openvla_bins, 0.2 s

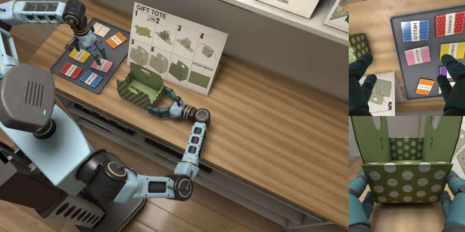R -73 -71 1221, -86 -37 35, 49 -79 38, 103, tips 19 -58 131, 19 61 131, -19 60 132, -19 -58 132. L -345 -263 1155, -1 42 91, -81 -53 24, 100, tips 19 59 131, 19 -58 131, -19 -58 131, -19 58 131. Base. Camera 1929, 1 -42 -91

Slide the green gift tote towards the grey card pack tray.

127 130 136 128 128 128 201 128 128 128 128 128 128 128 128 128 128 128 128 88 125 114 128 122 114 255 128 132 128 128 124 128 128 124 128 128 132 128 128 128 128
